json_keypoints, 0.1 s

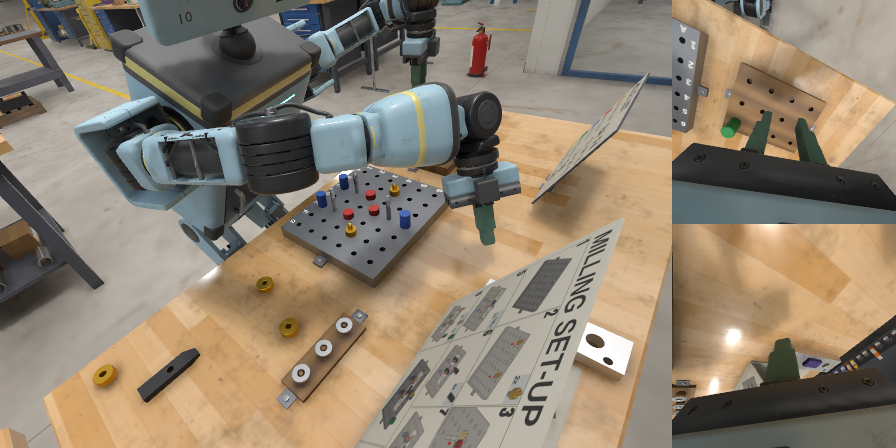R 649 -50 65, 31 -26 -91, 84 53 13, 0. L 379 343 168, -1 0 -100, -2 100 0, 34. Base. Camera 691 -524 508, -46 60 -65, 85 50 -15
{"right": {"points": [611.8, -18.6, 174.8, 640.7, -55.2, 63.8, 657.4, -44.6, 66.4]}, "left": {"points": [380.4, 343.0, 287.8, 378.3, 370.1, 167.8, 379.1, 316.1, 167.8]}, "base": [0.0, 0.0, 0.000]}

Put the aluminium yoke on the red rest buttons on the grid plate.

{"right": {"points": [612.7, -20.9, 177.3, 641.1, -57.9, 66.2, 659.0, -46.5, 69.0]}, "base": [-0.1, 0.1, 0.000]}
